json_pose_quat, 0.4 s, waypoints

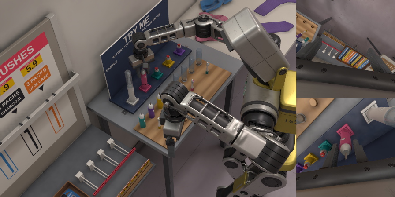R 588 -205 126, 0 0 -100, 73 69 1, 36. L 292 341 476, 0 0 -100, 0 100 0, 110. Base. Camera 114 1000 1514, 23 -59 -77, -96 -27 -8
{"right": {"position": [0.588, -0.205, 0.126], "rotation": [0.001, 0.395, 0.919, 0.003], "gripper": 0.036}, "left": {"position": [0.292, 0.341, 0.476], "rotation": [0.000, 0.000, 1.000, -0.001], "gripper": 0.110}, "base": [0.000, 0.000, 0.000]}

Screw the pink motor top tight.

{"right": {"position": [0.588, -0.204, 0.127], "rotation": [0.000, -0.025, 1.000, 0.003]}}
